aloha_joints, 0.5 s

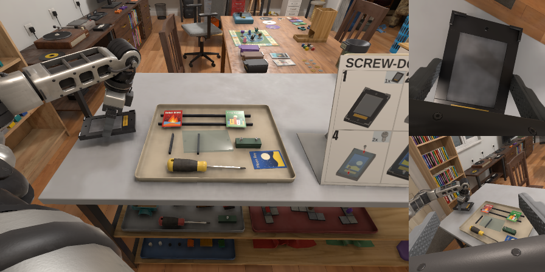R joints 60 35 -4 119 -75 78 0, 375 -107 440, 24 96 -15, 97 -25 -5, 110. L joints 34 75 -33 90 -118 113 144, 332 544 56, -33 29 -90, 66 75 0, 94. Torso joints 354. Base. Head 34 43. Camera 108 47 432, 60 41 -68, 57 -82 0
[0.588, 1.303, -0.585, 1.574, -2.058, 1.973, 2.511, 0.85, 1.040, 0.616, -0.074, 2.079, -1.307, 1.354, 0.007, 1.00, 0.354, 0.000, 0.000, 0.000, 0.602, 0.750]

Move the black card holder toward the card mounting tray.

[0.559, 1.238, -0.599, 1.468, -2.073, 1.934, 2.610, 0.76, 1.039, 0.616, -0.073, 2.079, -1.306, 1.354, 0.007, 1.00, 0.354, 0.000, 0.000, 0.000, 0.603, 0.749]
